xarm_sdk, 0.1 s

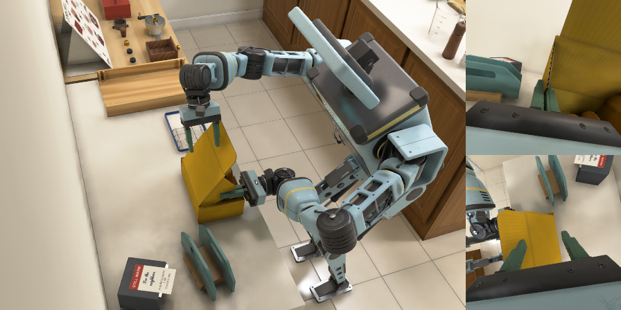R 634 17 259, -1 42 -91, 100 0 -1, 70. L 595 101 115, 100 -1 5, -1 -100 1, 2. Base. Camera 962 981 1283, -28 -63 -72, -94 34 6
right.set_servo_cartesian([634.0, 16.6, 258.8, -179.4, -24.9, 90.0])
right.set_gripper_position(544)
left.set_servo_cartesian([594.6, 101.0, 114.7, 7.5, -87.2, 172.1])
left.set_gripper_position(18)
base.move(0.0, 0.0, 0.0)

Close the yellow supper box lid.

right.set_servo_cartesian([616.8, 11.1, 255.8, -179.7, -24.9, 88.8])
left.set_servo_cartesian([595.6, 101.8, 112.2, -6.4, -87.9, 186.5])
left.set_gripper_position(2)
base.move(0.1, 0.1, 0.0)
